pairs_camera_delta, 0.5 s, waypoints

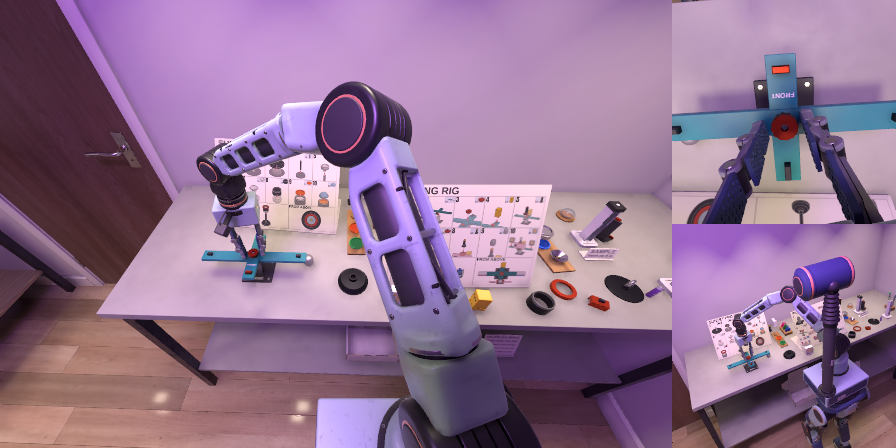R -235 72 747, 1 70 72, -99 13 -11, 39. Base. Head 0 46. Camera 694, 0 -70 -72

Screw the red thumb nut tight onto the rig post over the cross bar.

position x=+0 y=+0 z=+0 rotation rx=+0.1 ry=+9.1 rz=+10.0 grip=-39 | base forward=+0 left=+0 turn_left=+0.0
